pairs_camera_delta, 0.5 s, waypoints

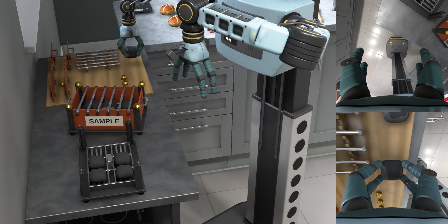R -160 -260 2190, 4 85 52, 98 -13 14, 36, tips 19 -26 130, 19 27 131, -19 26 131, -19 -26 130. L 75 -81 1419, 4 86 51, -58 -40 71, 112, tips 19 66 131, 19 -66 131, -19 -66 131, -19 66 131. Base. Camera 960, -4 -86 -51

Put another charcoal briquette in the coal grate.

R: position x=-1 y=+53 z=-201 rotation rx=-0.3 ry=+0.1 rz=-0.2 grip=-15 thumb thumb_x=+0 thumb_y=+15 thumb_z=-4 index index_x=+0 index_y=-23 index_z=-8 middle middle_x=+0 middle_y=-22 middle_z=-7 ring ring_x=+0 ring_y=+21 ring_z=-7 | L: position x=+0 y=+0 z=+0 | base forward=+0 left=+0 turn_left=+0.0
